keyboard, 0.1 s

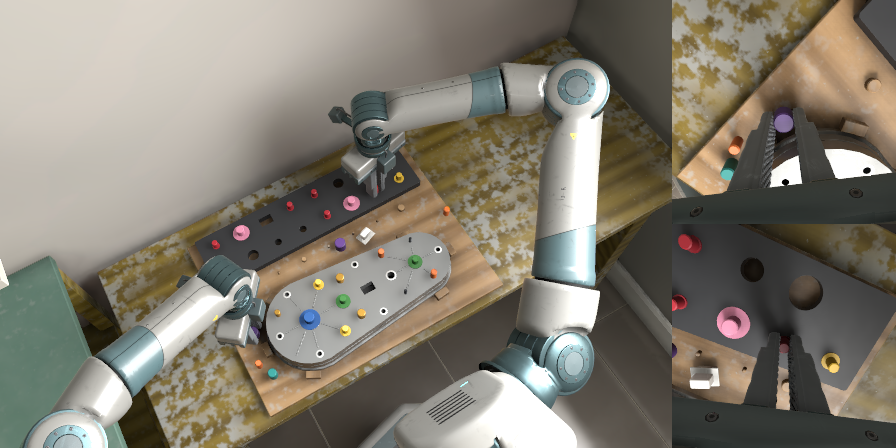R -11 1249 704, 0 100 0, 73 0 69, 10. L -257 1259 400, 0 100 0, 16 0 99, 21. Base. Camera 1292, -7 89 44, 100 8 0

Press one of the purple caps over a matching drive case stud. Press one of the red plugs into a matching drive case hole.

R> r9 x10 L> r9 w1 x21
